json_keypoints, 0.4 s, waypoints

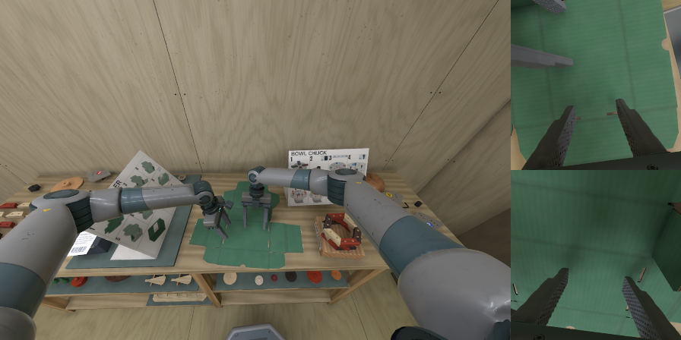R 563 -49 29, -38 8 -92, -18 -98 -2, 80. L 544 84 52, -3 -22 -98, -98 17 -1, 60. Base. Camera 139 -8 773, 74 -8 -67, -10 -99 0
{"right": {"points": [608.0, -58.6, 139.5, 571.9, 0.7, 29.5, 553.7, -97.7, 28.0]}, "left": {"points": [547.7, 109.5, 169.0, 504.7, 90.7, 51.5, 583.7, 76.7, 52.2]}, "base": [0.0, 0.0, 0.000]}

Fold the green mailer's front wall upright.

{"right": {"points": [614.2, -62.8, 114.3, 564.9, -2.2, 10.4, 546.6, -100.7, 9.9]}, "left": {"points": [443.6, 69.7, 163.3, 408.4, 69.9, 41.8, 487.2, 55.7, 45.4]}}
